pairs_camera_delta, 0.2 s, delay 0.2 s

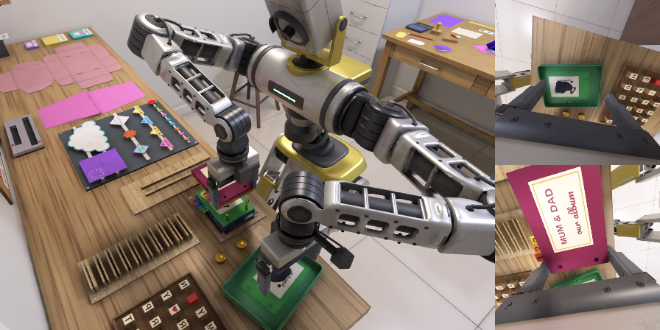R -31 70 803, 0 73 69, 80 -41 43, 100. L 79 199 620, 0 73 68, -81 40 -43, 110. Base. Camera 697, 0 -73 -68

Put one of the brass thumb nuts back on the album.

R: position x=+2 y=+6 z=+3 rotation rx=+0.0 ry=+0.0 rz=+0.0 grip=-20 | L: position x=+0 y=+0 z=+0 rotation rx=+0.0 ry=+0.0 rz=-0.1 | base forward=+0 left=+0 turn_left=+0.0
